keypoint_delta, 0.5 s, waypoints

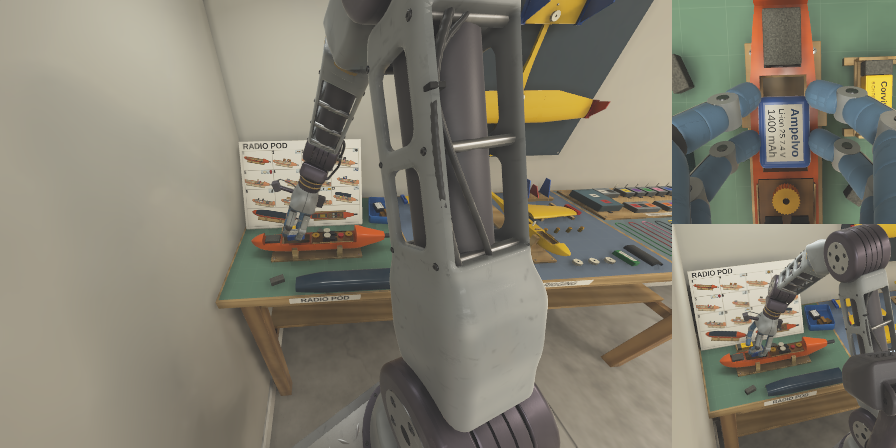R -128 415 514, -38 92 -3, -7 0 100, 27, tips 18 -22 146, 18 22 146, -18 24 147, -18 -24 147. Base. Head -30 38. Camera 1368, 0 61 79, 100 0 0

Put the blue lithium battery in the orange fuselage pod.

R501514500499500495498500504t500500500i500500500m500481494r500519494 B500500501 E501500
